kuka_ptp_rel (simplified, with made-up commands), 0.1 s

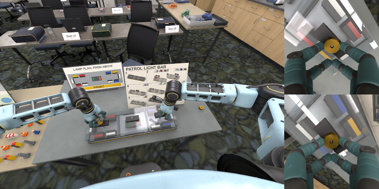R joints 70 54 -95 116 70 -77 102, 392 -187 963, 0 0 -100, 80 -60 0, 22, tips 17 -19 131, 19 19 131, -19 4 126, -19 -6 127. L joints 76 55 -100 113 -107 73 -161, 411 203 963, 0 0 -100, -74 67 0, 26, tips 19 21 131, 19 -21 131, -19 -7 127, -19 8 127. Torso joints 838. Base. Camera 128 -10 1530, 60 -9 -79, -15 -99 0

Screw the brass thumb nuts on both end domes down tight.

R: GRIP(6.5)
R: SET_index({index_x -1.0, index_y -0.1, index_z -0.1})
L: PTP_REL {A1 -1.01, A2 0.63, A3 1.02, A4 0.84, A5 -0.53, A6 0.54, A7 12.47}
L: GRIP(39.6)
L: SET_thumb({thumb_x -0.1, thumb_y 2.6, thumb_z 0.0})
L: SET_index({index_x 0.0, index_y -2.3, index_z 0.1})
L: SET_middle({middle_x 0.0, middle_y -5.8, middle_z 1.5})
L: SET_ring({ring_x 0.0, ring_y 5.9, ring_z 1.5})
